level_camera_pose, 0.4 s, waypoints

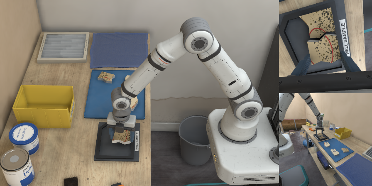R -62 1184 996, 0 100 0, 99 0 -17, 74. Base. Camera 1237, 1 68 73, 100 -1 0
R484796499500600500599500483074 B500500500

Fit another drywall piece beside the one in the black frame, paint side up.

R484798499500600500599500483064
